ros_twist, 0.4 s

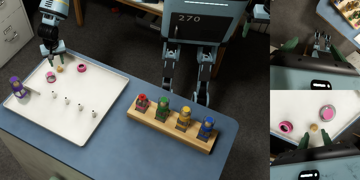R 210 -669 845, 0 -1 -100, 45 -89 0, 42. L 273 207 1197, 0 0 -100, 0 -100 0, 110. Base. Camera 1187 -163 2019, -59 -7 -81, -12 99 0

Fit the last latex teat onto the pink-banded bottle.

right_twist: {linear: {x: -0.001, y: 0.011, z: -0.090}, angular: {x: 0.00, y: 0.00, z: 0.00}}
right_gripper: {position: 0.042}
left_twist: {linear: {x: 0.000, y: 0.000, z: 0.000}, angular: {x: 0.00, y: 0.00, z: 0.00}}
left_gripper: {position: 0.110}
cmd_vel: {linear: {x: 0.000, y: 0.000}, angular: {z: 0.000}}
